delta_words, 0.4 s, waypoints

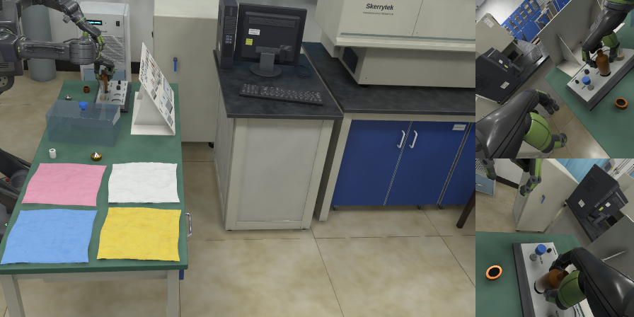R -547 1017 2158, -1 100 0, 63 1 77, 29, tips 15 22 124, 23 67 125, 6 66 125, -10 43 56, -22 42 51. L -643 954 2362, 1 100 0, -100 1 9, 46, tips 15 -16 125, 24 -77 126, 6 -77 125, -10 -40 66, -21 -39 60. Base. Camera 1918, 5 55 84, 100 -9 0

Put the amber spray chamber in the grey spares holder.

R right 1 down 6 near 3 close 15t501512497i499492498m500496498r500500500l500500500 L right 0 tipaway 0 close 1t500501500i500500500m500499500l500500499 B500500500
